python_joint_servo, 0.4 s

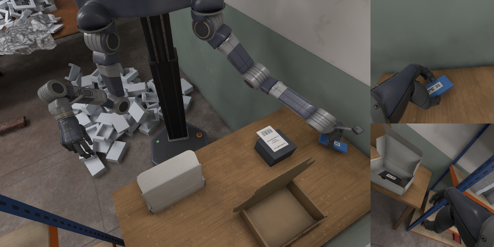R joints 33 19 9 118 39 -106 -33, 420 -316 1033, 15 13 -98, 95 24 17, 46, tips 15 16 124, 23 77 125, 6 78 125, -10 40 66, -21 39 59. L joints 51 53 -37 37 -14 -73 117, 486 688 881, 31 26 -91, 63 -77 0, 40, tips 15 -18 124, 23 -72 125, 6 -75 125, -10 -41 57, -22 -41 51. Torso joints 652. Base. Camera 845 43 1643, -61 2 -79, 14 99 -8
right.servo_j([0.581, 0.331, 0.154, 2.065, 0.689, -1.851, -0.576])
right.gripper.move(0.046)
right.move_thumb(0.015, 0.016, 0.124)
right.move_index(0.023, 0.077, 0.125)
right.move_middle(0.006, 0.078, 0.125)
right.move_ring(-0.010, 0.040, 0.066)
right.move_little(-0.021, 0.039, 0.059)
left.servo_j([0.895, 0.923, -0.651, 0.646, -0.237, -1.273, 2.034])
left.gripper.move(0.040)
left.move_thumb(0.015, -0.018, 0.124)
left.move_index(0.023, -0.072, 0.125)
left.move_middle(0.006, -0.075, 0.125)
left.move_ring(-0.010, -0.041, 0.057)
left.move_little(-0.022, -0.041, 0.051)
torso.move(0.652)
base.move(0.000, 0.000, 0.000)

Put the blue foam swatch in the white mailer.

right.servo_j([0.581, 0.333, 0.154, 2.066, 0.689, -1.853, -0.575])
right.gripper.move(0.047)
right.move_ring(-0.010, 0.040, 0.065)
left.servo_j([0.971, 0.937, -0.663, 1.009, -0.184, -1.546, 1.850])
left.gripper.move(0.026)
left.move_thumb(0.015, -0.020, 0.124)
left.move_index(0.023, -0.073, 0.125)
left.move_middle(0.006, -0.069, 0.125)
left.move_ring(-0.010, -0.043, 0.058)
left.move_little(-0.022, -0.040, 0.053)
